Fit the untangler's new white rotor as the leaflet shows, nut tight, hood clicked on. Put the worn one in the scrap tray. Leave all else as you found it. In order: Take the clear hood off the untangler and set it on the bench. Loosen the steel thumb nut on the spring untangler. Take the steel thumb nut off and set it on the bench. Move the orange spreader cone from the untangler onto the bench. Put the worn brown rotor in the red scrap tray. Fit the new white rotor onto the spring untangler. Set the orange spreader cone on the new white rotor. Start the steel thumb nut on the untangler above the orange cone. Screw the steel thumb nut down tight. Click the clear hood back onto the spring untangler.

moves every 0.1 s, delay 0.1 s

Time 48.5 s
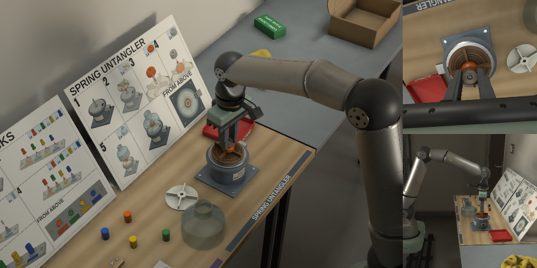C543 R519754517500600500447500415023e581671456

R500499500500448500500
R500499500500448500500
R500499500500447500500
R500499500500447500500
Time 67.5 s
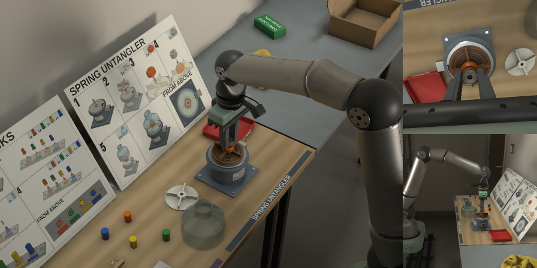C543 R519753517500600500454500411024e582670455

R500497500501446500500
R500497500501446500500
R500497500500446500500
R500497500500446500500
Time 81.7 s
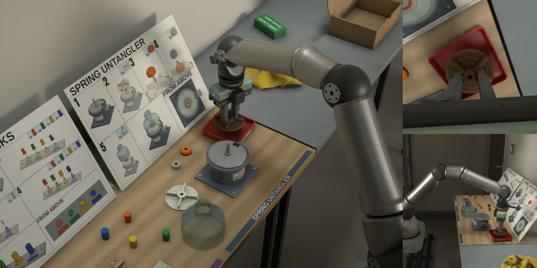C543 R522771559500600500583500556024e579690492

R499519500e501505506
R500519500e504506508
R500513500e504504506
R500508500e502502503
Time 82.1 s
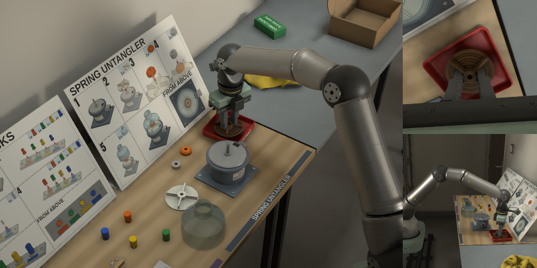C543 R522778559500600500583500556024e579692495

hold
hold
hold
R500500500500500500518
hold
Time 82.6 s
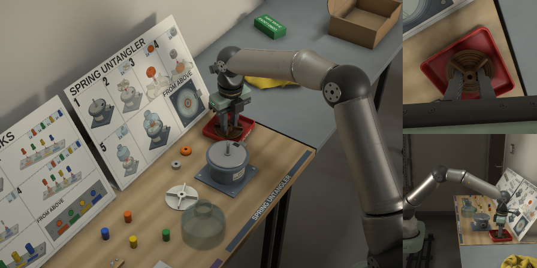C543 R522779559500600500583500556042e579692496

hold
hold
R500493500
R500481500
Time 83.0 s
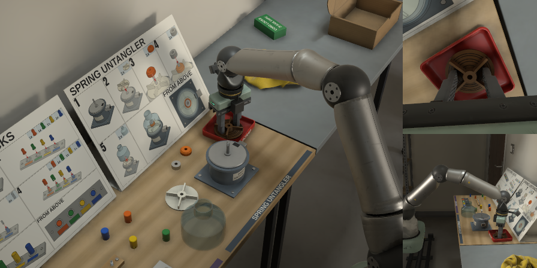C543 R522778559500600500583500556042e580692495

R500467500
R500456500
R498450497
R495449492
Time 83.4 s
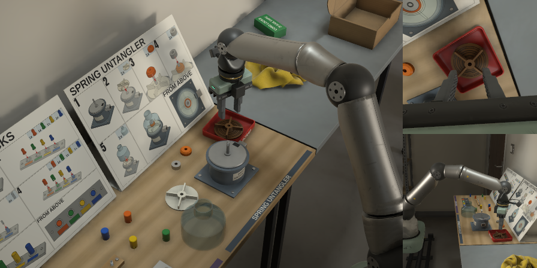C543 R521760559500600500583500556042e581688491

R490460480
R483476466
R478489457
R477497453
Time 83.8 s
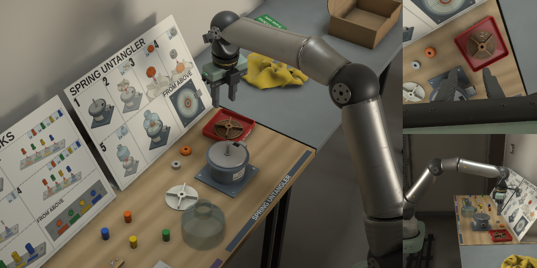C543 R515747545500600500583500556042e580682483

R477500452
R477500452
R477500453
R476500453
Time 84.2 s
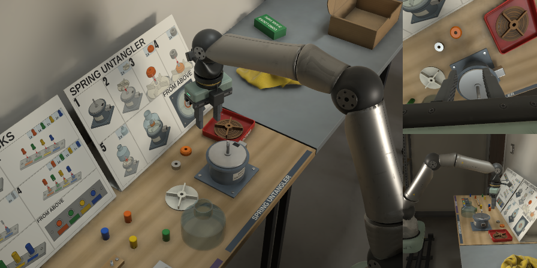C543 R504747524500600500583500556042e578678473

R476500453
R477500452
R478507455
R480519461
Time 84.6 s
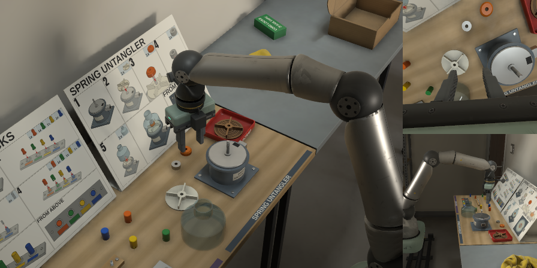C543 R493750501500600500583500556042e575676467

R486533472
R493545486
R498545496
R500536499
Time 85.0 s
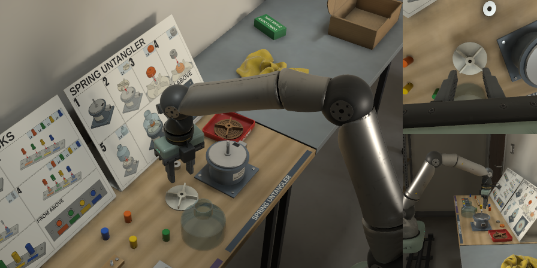C543 R490768495501600500583500556042e571678468

R501522500
R500509501
hold
hold
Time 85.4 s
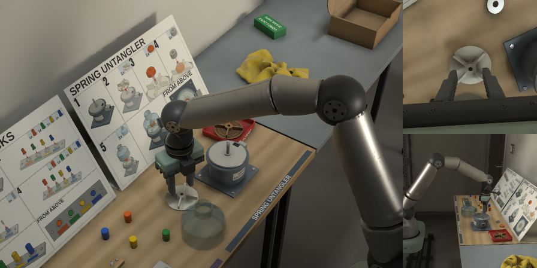C543 R490772496500600500583500556042e570679469

R500500500
R500502500
R501509500
R501517499
R501518499
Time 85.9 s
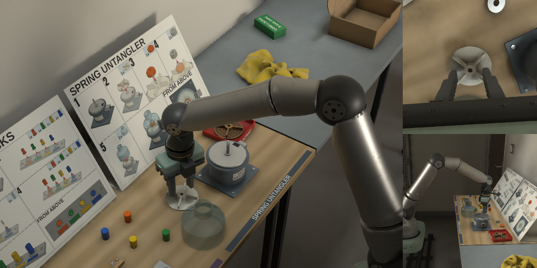C543 R490776495500600500583500556042e569680470

R501515500
R500508500
hold
R500500500
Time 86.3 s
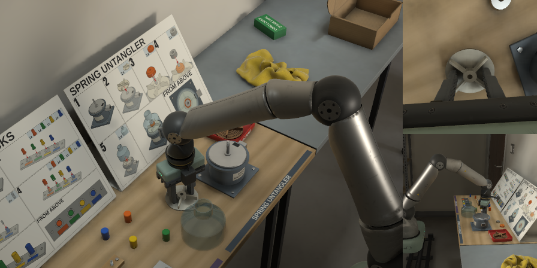C543 R490780495500600500583500556042e568681471

R500500501500500500460
R500500500500500500460
R500500500500500500473
hold
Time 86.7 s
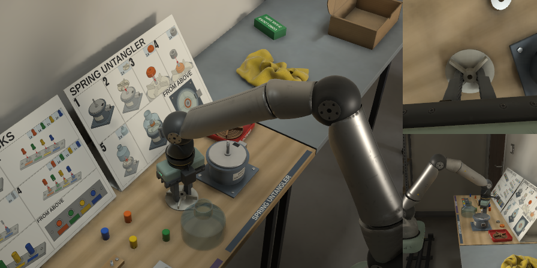C543 R490780495500600500583500556024e568681471

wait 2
R500488500500501500500
R500475500500503500500
R500462500500506500500
R500455500500508500500
